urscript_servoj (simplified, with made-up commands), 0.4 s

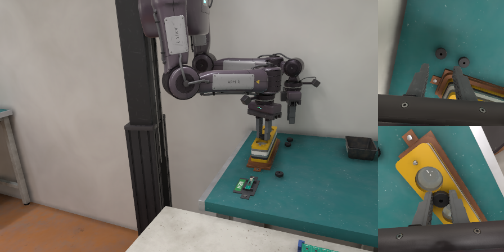R joints 0 2 -29 90 -69 -89 -131, 330 -12 89, 0 0 -100, -75 66 0, 24. L joints 0 0 -7 91 -12 -91 22, 445 164 97, 0 0 -100, 4 -100 0, 36. Torso joints 902. Base. Camera 279 -992 446, -21 93 -31, 98 20 -5
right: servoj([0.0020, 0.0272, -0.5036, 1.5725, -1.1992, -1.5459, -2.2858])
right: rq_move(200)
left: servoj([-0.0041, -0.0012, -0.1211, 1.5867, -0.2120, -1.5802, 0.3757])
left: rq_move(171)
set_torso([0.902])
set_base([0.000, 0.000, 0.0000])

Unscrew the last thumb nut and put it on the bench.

right: servoj([0.0054, 0.0233, -0.5009, 1.5694, -1.2294, -1.5487, -2.4398])
right: rq_move(172)
left: servoj([-0.0047, -0.0009, -0.1213, 1.5883, -0.2119, -1.5804, 0.3759])
set_base([0.000, 0.000, 0.0003])
